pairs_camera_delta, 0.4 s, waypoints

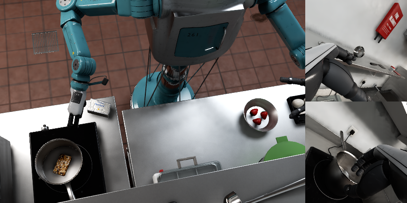R -291 74 1258, -18 64 75, -20 72 -66, 34, tips 15 22 124, 21 72 125, 4 71 126. L 403 -15 956, -99 10 3, -7 -87 49, 96, tips 15 12 123, 21 -106 124, 4 -106 125. Camera 1461, 9 -36 -93

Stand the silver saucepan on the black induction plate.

R: position x=+7 y=-13 z=+1 rotation rx=+0.1 ry=+0.1 rz=+0.0 grip=+1 thumb thumb_x=+0 thumb_y=+0 thumb_z=+0 middle middle_x=+1 middle_y=+0 middle_z=+0 | L: position x=+0 y=+1 z=+0
